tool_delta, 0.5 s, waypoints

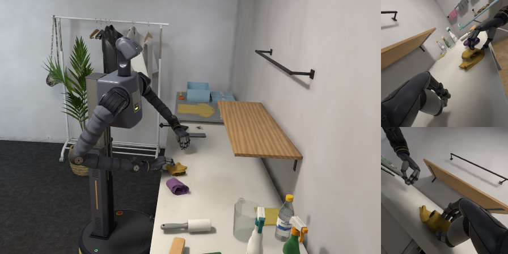R -74 906 1709, 67 66 33, 59 -75 29, 32, tips 15 25 124, 21 71 125, 4 73 125, -12 72 122, -27 75 110. L 1 886 1967, 21 92 -33, -50 39 77, 0, tips 10 -42 121, 21 -48 125, 4 -51 126, -13 -51 122, -27 -53 109. Base. Camera 1042, 2 35 94, 100 -6 0

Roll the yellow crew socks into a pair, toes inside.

R500498504500500500489t501512498i500492499m500494499r500493500l500491500 L501498500501500499501t499501500i500501499m500501500r500500500 B500500501
